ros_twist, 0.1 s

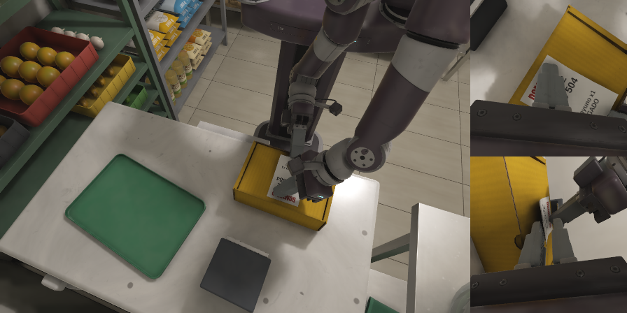R 422 22 107, 96 13 -23, 22 4 97, 15. L 522 7 98, 18 -54 -82, -95 -31 0, 0. Base. Camera 770 -11 682, -46 -17 -87, -30 95 -3

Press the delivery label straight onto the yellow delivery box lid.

right_twist: {linear: {x: -0.065, y: -0.005, z: 0.000}, angular: {x: -0.01, y: 0.03, z: 0.64}}
right_gripper: {position: 0.015}
left_twist: {linear: {x: 0.000, y: 0.000, z: 0.000}, angular: {x: 0.00, y: 0.00, z: 0.00}}
left_gripper: {position: 0.000}
cmd_vel: {linear: {x: 0.000, y: 0.000}, angular: {z: 0.00}}
